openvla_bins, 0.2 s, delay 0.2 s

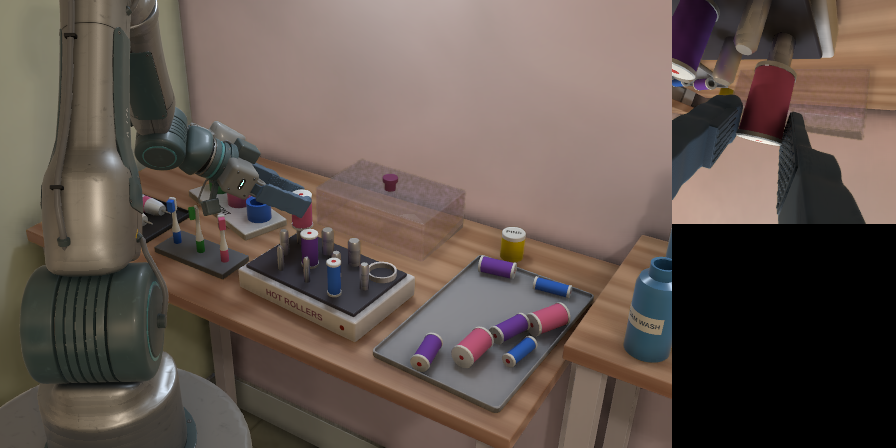R -68 -48 1372, 77 33 55, -36 -48 80, 34. Base. Camera 780, -2 -86 -51

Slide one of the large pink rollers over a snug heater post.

129 136 132 128 128 128 1 128 128 128
